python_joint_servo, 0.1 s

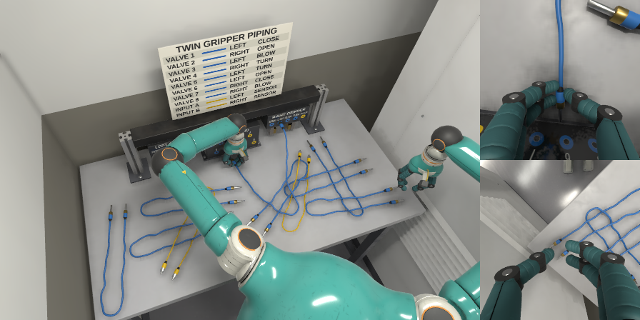R joints 135 69 -92 99 114 -91 -33, 498 -187 208, 0 -3 -100, 1 100 -3, 15, tips 0 -17 146, 12 15 146, -12 15 146. L joints 92 90 -77 97 97 -76 -15, 501 413 18, 0 1 -100, -73 68 0, 6, tips 0 13 146, 12 -9 146, -12 -11 147. Torso joints 403. Base. Camera -222 146 1128, 55 19 -82, 35 -94 2
right.servo_j([2.358, 1.213, -1.605, 1.728, 1.993, -1.594, -0.577])
right.gripper.move(0.015)
right.move_thumb(0.000, -0.017, 0.146)
right.move_index(0.012, 0.015, 0.146)
right.move_middle(-0.012, 0.015, 0.146)
left.servo_j([1.602, 1.573, -1.337, 1.684, 1.687, -1.329, -0.266])
left.gripper.move(0.006)
left.move_thumb(0.000, 0.013, 0.146)
left.move_index(0.012, -0.009, 0.146)
left.move_middle(-0.012, -0.011, 0.147)
torso.move(0.403)
base.move(0.000, 0.000, 0.000)

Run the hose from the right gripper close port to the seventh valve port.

right.servo_j([2.358, 1.214, -1.605, 1.729, 1.993, -1.594, -0.576])
left.servo_j([1.612, 1.590, -1.327, 1.721, 1.691, -1.343, -0.241])
left.gripper.move(0.000)
left.move_thumb(0.000, -0.004, 0.138)
left.move_index(0.012, 0.003, 0.141)
left.move_middle(-0.012, 0.002, 0.141)
